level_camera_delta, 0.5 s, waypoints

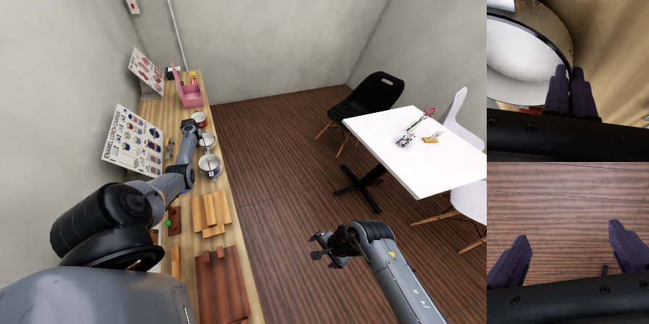R 315 734 91, 0 100 0, -50 0 87, 94. L -305 783 734, -8 94 33, -97 0 -25, 7. Base. Head 60 54. Camera 823, 0 81 59, 100 0 0

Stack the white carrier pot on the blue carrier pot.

L499466502500500500493 B500500500 E500500
